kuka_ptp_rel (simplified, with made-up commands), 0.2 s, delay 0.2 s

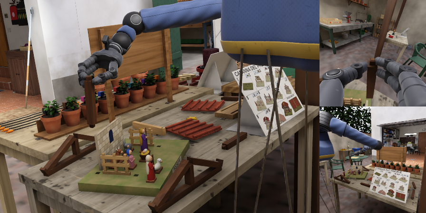R joints 66 25 -83 91 -43 35 125, 652 219 349, -44 83 -34, 86 50 12, 15, tips 0 -22 176, 15 13 177, -15 18 177. Torso joints 911. Base. Camera -355 817 554, 73 -64 -26, -67 -73 -9

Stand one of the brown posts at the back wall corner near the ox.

PTP_REL {A1 -1.84, A2 -1.60, A3 -1.89, A4 -4.39, A5 0.67, A6 1.32, A7 -2.53}
GRIP(0.0)
SET_thumb({thumb_x 0.0, thumb_y -3.7, thumb_z 1.9})
SET_index({index_x 0.0, index_y 2.8, index_z 0.9})
SET_middle({middle_x 0.0, middle_y 1.7, middle_z -0.1})
